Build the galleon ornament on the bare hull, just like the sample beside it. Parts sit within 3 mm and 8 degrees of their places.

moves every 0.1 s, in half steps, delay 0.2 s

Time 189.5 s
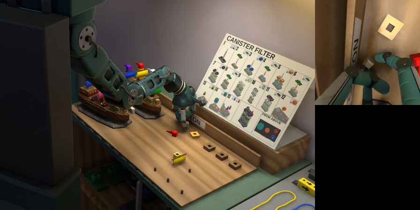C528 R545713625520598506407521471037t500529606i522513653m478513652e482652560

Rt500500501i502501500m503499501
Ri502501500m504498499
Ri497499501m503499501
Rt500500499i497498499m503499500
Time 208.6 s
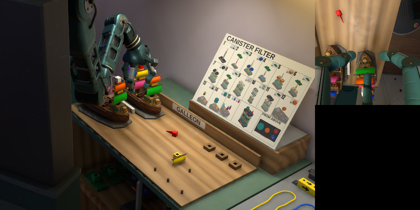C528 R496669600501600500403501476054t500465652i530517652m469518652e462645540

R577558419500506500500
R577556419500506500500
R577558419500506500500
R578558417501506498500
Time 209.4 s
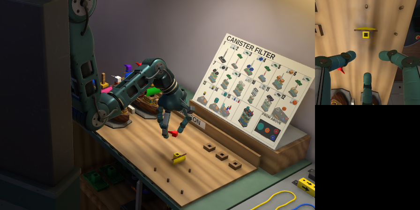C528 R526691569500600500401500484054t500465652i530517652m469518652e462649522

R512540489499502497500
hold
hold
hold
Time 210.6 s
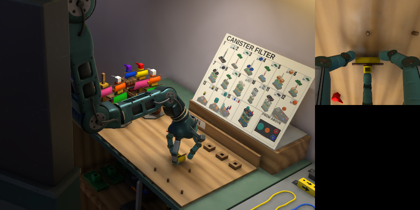C528 R534711560500600500401500486054t500465652i530517652m469518652e463650520

hold
Rt500505500i496498500m504498500
hold
Rt500505500
Rt500505500i496498500m504498500
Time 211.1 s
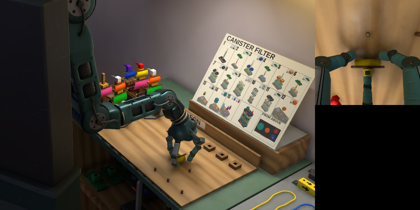C528 R534712560500600500401500486050t500467652i529517652m470517652e463650520

Rt500505500m504498500
Rt500505500i497498500m504498500
Rt500505500i497498500m504498500
Rt500505500i497498500m504498500
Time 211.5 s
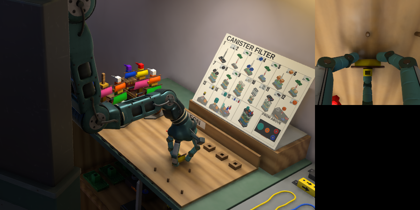C528 R534712560500600500401500486041t500472652i525514652m474515652e463650520

Rt500505500i497498500m504498500
Rt500499500i497498500m499500500
Ri496498501
Rt500502499i499500500m502499499
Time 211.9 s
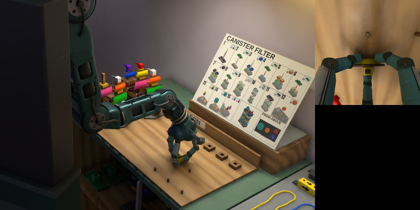C528 R534712560500600500401500486034t500477653i522513652m477513653e463650520

Rt500506498i496498498m507496497
Rt500509497i494496496m511494496
R499486502t500507498
R497464501
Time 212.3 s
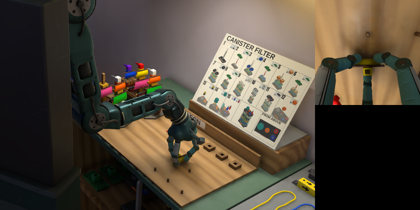C528 R534712560500600500401500486032t500478652i520512652m476514653e463650520

R484442516500498500500m511494496
R460432541500496500500i496498499
R442428564500494500500t500506498i495498499m512493496
R429430575500494500500t500507497i494497498m513493495
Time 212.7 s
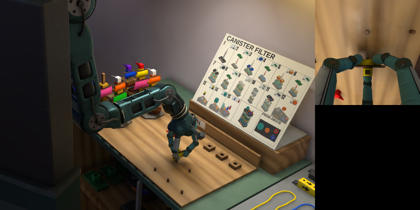C528 R532704563501600500401501486029t500479652i518510651m477513652e462650520

R425432582501494503500t500508496i493497497m514492494
R424434584501494503500i493497497
R425434582499494502500t500507497i494497497
R424434579500494500500i495498498
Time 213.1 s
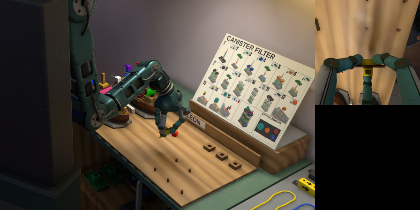C528 R518689578501600500402501481028t500480652i517510651m477513653e461649525

R423434581499494502500
R423434581499494502500i495499498
R425432582499494502500i495499498
R426434580499494502500i495499498
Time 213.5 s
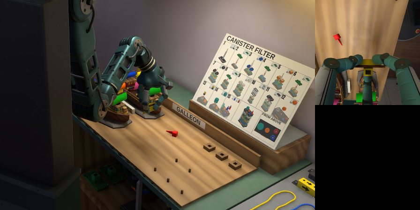C528 R504678592501600500403501478028t500480652i517510651m477513653e461647533

R425434582501494503500i495499498
R425434582502494501500i495499498
R422444583500494500500i495499498
R417464586500494500500i494500498
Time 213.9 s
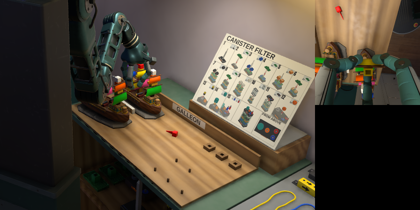C528 R486662611500600500404500473028t500480652i517510651m477513653e459640554

R414488589499494502500i494500498
R417506587499492502500i495500498
R433520572502494501500i495500499
R456534546i495500499
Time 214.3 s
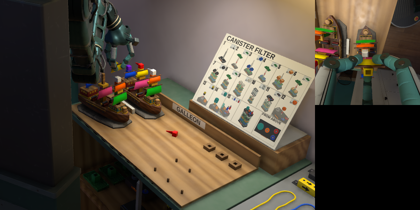C528 R472656626501600500405501470028t500480652i517510651m477513653e453633565

R480534521502498501500i494500499
Ri494500498
R500504500i494501498
Ri494501498
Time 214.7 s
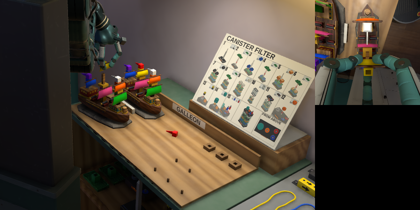C528 R461662637501600500406501467028t500480652i517510651m477513653e448628570

Ri495501498
R499504502497500497500i495501498
R501512504491500490500i495501498
R501518504489500490500i495501498
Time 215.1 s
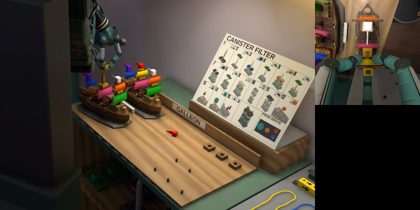C528 R461662637500600500406500466028t500480652i517510651m477513653e448628570

R501518503i495501499
R500518500i495501499m515492493
R500518500i495501499m515492493
R500528500i494501498m515492493
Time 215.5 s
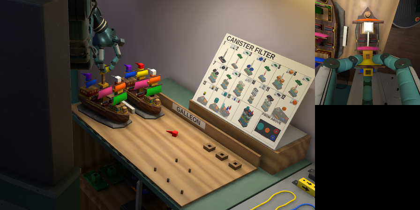C528 R461666638506600494406503466028t500480652i517510651m477513653e447627572

R500540500i494501498m515492493
R500546500t499507497i494501498m515492493
R500542500i495501499
R500528500t499507497i495501499m515492493
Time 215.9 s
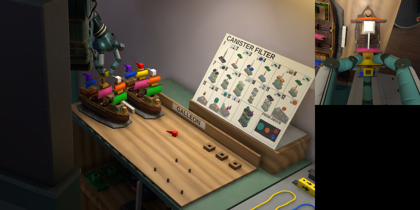C528 R461671638506600494406503466028t500480652i517510651m477513652e447627571

Rt499507497i495501499m515492493
R500502500t499507497i495500498m515492493
Rt499507497i495500498m515492493
Rt499507497i495500498m515492493
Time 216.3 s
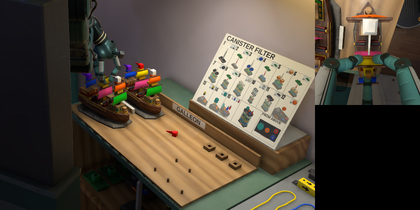C528 R461677638506600494406503466028t500480652i517510651m477513652e447628570

Rt500503499i497500500m508496497
Rt500499500i500500501m501500500
Ri501501500m499500500
Rt500498500i502501500m499501500
Rt500498500i503501500m499501500
Rt500497500i503502500m498501500
Rt500489500i509505500m493504499
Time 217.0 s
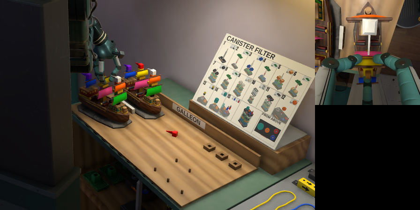C528 R461677638506600495406503466032t500478652i519511651m474515653e447628570

Rt500489501i509505501m493504500
Ri508505501m496502500
Rm500500501
R500488500t500498500m502499500
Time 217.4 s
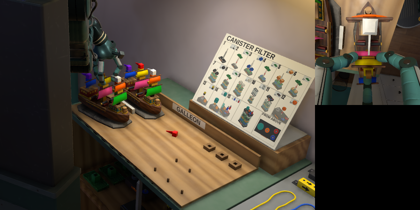C528 R461677638506600494406503466049t500468652i526515652m469518652e447628570

R500466500
R505440498
R515418493
R543420481500502500500
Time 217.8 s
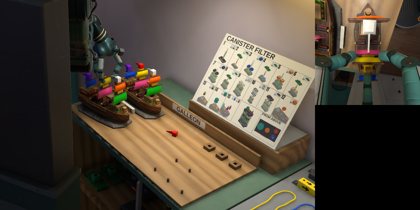C528 R462671638506600495406503466052t500465653i529517652m470517653e447628570

R578444466502504501500
R603482453501504503500
R610514451501504503500
R606536452501504503500
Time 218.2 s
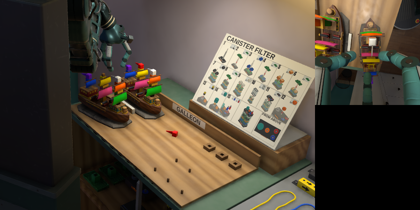C528 R472659633505600496405504468052t500465653i529517652m470517653e451628570

R601550454502504501500
R595560457502504501500
R590570459504504501500
R588574461
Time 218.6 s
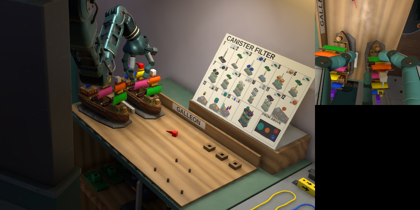C528 R494667623503600497404502471052t500465653i529517652m470517653e461634562

R588574461502504501500
R588574459502504501500
R586574460504504501500
R585574462504504501500
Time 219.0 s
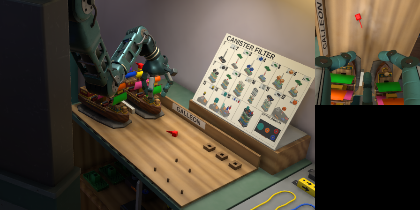C528 R512682615501600498404501473052t500465653i529517652m470517653e468638553

R583572463
R563566471502502501500
R535558485
R513540494
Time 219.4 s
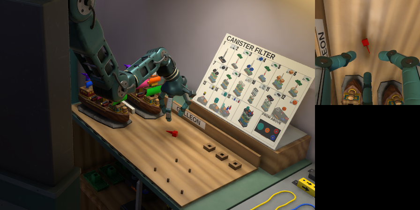C528 R529697607500600500403500475052t500465653i529517652m470517653e475639548

R503518499
R500504500
hold
hold
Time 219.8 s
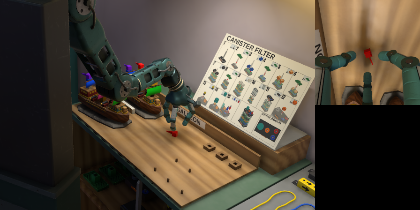C528 R532704606500600500403500475052t500465653i529517652m470517653e477639548

R500520500t500505500i496498500m505497500
R500540500
R498548499t500505500
R499542502t500505500i496498500m504497500
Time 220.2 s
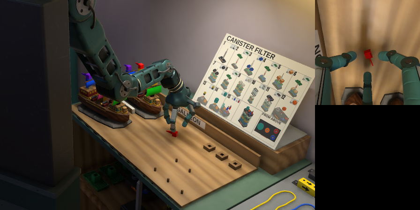C528 R532707606500600500403500475048t500468653i528516652m472516653e477638548

R500526500t500504500i496498500
R500510500t500503499i496498499m505497498
Rt500501500i499499500m501499500
Rt500502499i498499499m503498499
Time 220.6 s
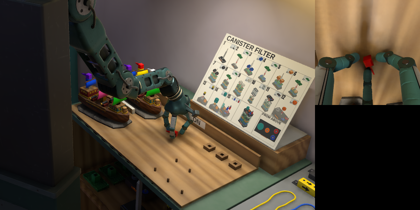C528 R532714606500600500403500475037t500473652i524514652m477513653e478637550

Rt500501501i500500501m500500501
Rt500504501i497498501m503498501
Rt500504501m503498501
Rt500505500i496498500m504497500
Rt500506500i495497500m505497500
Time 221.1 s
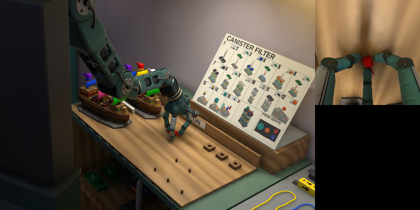C528 R532714606500600500403500475031t500476653i521512653m480512653e478637550

Rt500506500i495497500m505497500
Rt500506500i495497500m505497500
Ri498499500m505497500
Rt500502499i498499499m502499499
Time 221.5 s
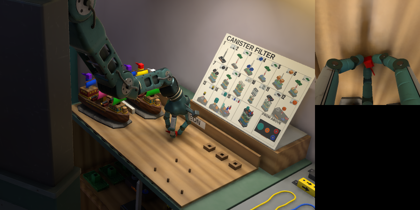C528 R532714606500600500403500475019t500483653i517510653m485509653e478637550

Rt500505497i493496497m505497497
Rt500508495i489494494m509495494
Rt500508496i490494495m508495495
R500496500t500507497
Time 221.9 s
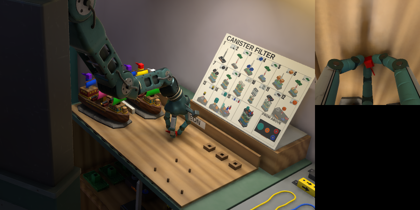C528 R532714606500600500403500475017t500484653i516509653m487508653e478637550

R500478500m507496497
R495454502
R475432512500502500500
R450420523500506500500
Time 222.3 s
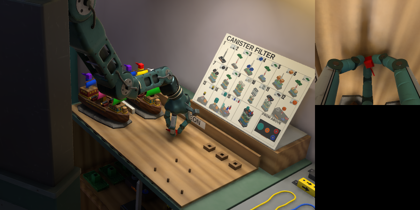C528 R532711606500600500403500476016t500484652i516509653m487507652e478638549

R431416533500508500500t500508497i490494495m508495496
R423416539500508500500t500509496i489493494m509495495
R419418539500508500500t500510496i488492494m511494495
R419420539499508502500
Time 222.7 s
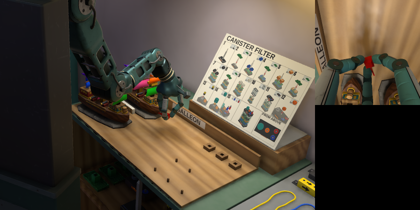C528 R521695611501600501402501479016t500484653i516509653m487507652e473640549

R419418539499508502500
R419418539497508501500
R417418539497508501500
R417420539499508502500
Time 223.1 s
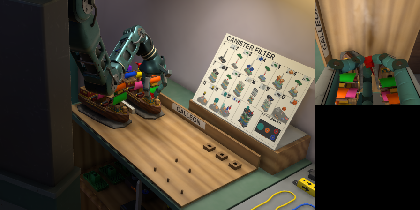C528 R502676620501600501401501486015t500485653i516509653m488507653e466637556

R414426540500510500500
R408434544500510500500
R401456548499510502500t500508496i489493494m508496495
R396478549499510502500t500506497i491494495m506497496
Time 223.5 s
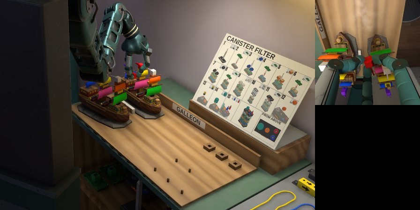C528 R485661628501600501400501492015t500485653i516509653m488507653e459631567

R396500549500510500500i491493495
R404512545500510500500i491493495
R432526531i491493495m507497497
R464534517499504502500t500507497i490493495m507497497
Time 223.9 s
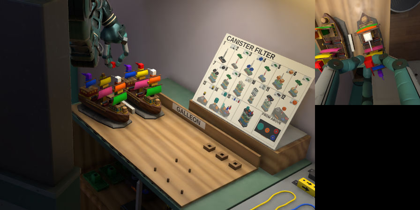C528 R464659638501600500400501500016t500484653i516509653m487507652e449623575

R490526505i490493495m507497497
Ri491493495m507497497
Ri491493495m507497497
R500500500i491493495m507497497
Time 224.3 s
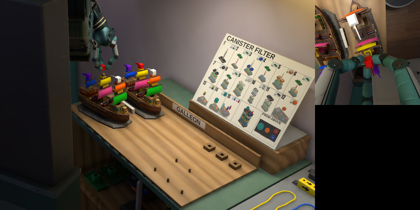C528 R459664640500600500400500501016t500484653i516509653m487507652e447621576

Ri491493495m507497497
Ri490493495m507497497
R502508501494496500500i490493495m507497497
R504518501489492500500i490493495m507497497
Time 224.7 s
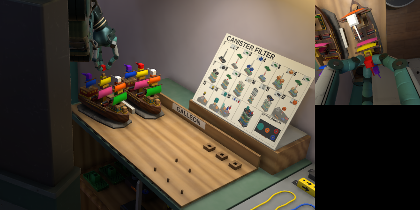C528 R459664640500600500400500501016t500484653i516509653m487507652e447621576

R502520501491492501500i490493495m507497497
R502518501i490493495m506497497
R500518500i490492495m506497497
R501520498i490492495m506498497
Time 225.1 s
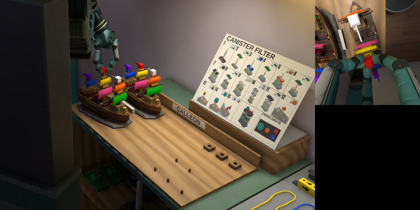C528 R459667640500600495400500497016t500484653i516509653m487507652e447620578

Ri490492495m506498497
R500504500i490492495m506498497
Ri490492494m506498497
Ri490492494m506498497
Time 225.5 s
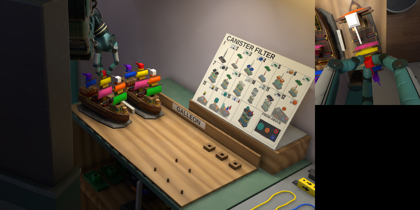C528 R459670640500600495400500497016t500484653i516509653m487507652e447621577

Rt500505498i493494496m505498498
Rt500502499i498498499m502499499
R500498500t500499500i501500500m499500500
Rt500499500i501501500m499501500
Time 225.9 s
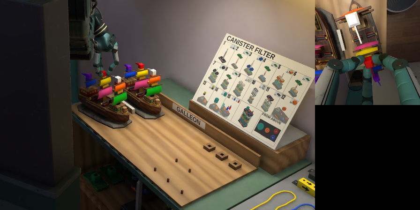C528 R459670640500600495400500497016t500484653i516509653m487507652e447620577

Rt500498500i501501500m498501500
Rt500498500i502501500m498501500
R500496500t500494500i505503500m494503500
R500476500t500489499i509505499m490506500
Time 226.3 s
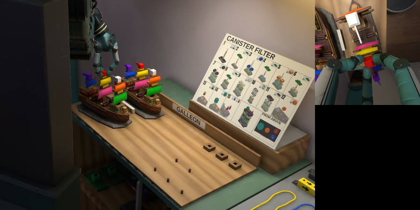C528 R459670640500600495400500497020t500482653i518510653m486508652e447620577

R500456500t500485499i512507499m486508500
R500444500t500487500i510506500m487507501
R501448498m491505500
R501466498
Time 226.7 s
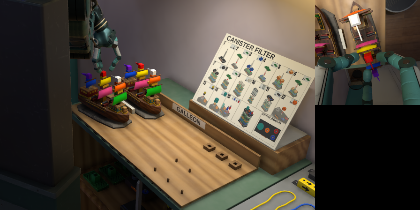C528 R459664640500600495400500497044t500469652i527516652m475514652e447620578

hold
hold
hold
hold
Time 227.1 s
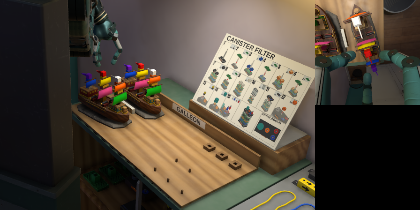C528 R459658640500600495400500497056t500464653i531518653m469518652e447618579

hold
hold
hold
hold
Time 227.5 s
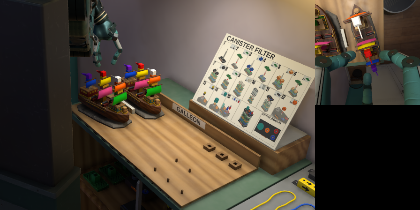C528 R459659640500600495400500497056t500464653i531518653m468518652e447618579

hold
hold
hold
hold
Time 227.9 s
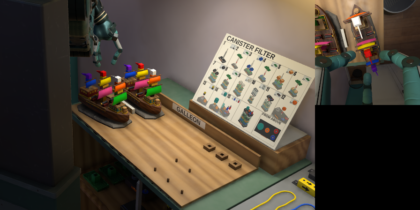C528 R459658640500600495400500497056t500464653i531518653m468518652e447618579

done
